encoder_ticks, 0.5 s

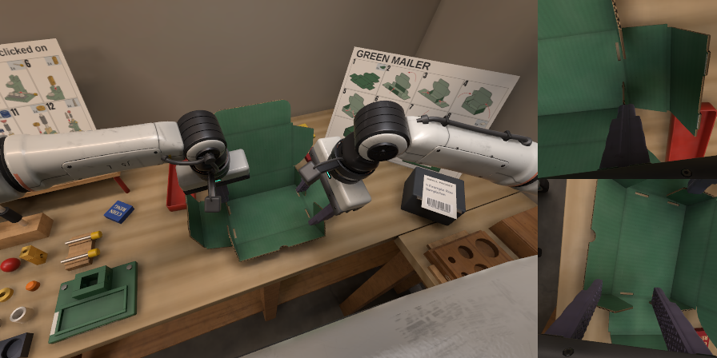R joints 51 58 -58 132 63 -88 155, 391 -191 111, 25 14 -96, 97 1 25, 70. L joints 85 12 -99 92 -111 77 -94, 490 -9 80, 27 -2 -96, -2 100 -3, 0. Torso joints 388. Base. Head -17 51. Camera 141 -22 552, 61 -18 -77, -29 -96 0
2624,2703,1386,3552,2769,1050,3810,70,3013,2182,920,3091,787,2921,973,0,388,0,0,2048,1857,2626

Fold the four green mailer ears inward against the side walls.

2578,2774,1356,3642,2661,1038,3844,70,3003,2177,913,3074,786,2915,964,0,388,0,0,2048,1856,2625
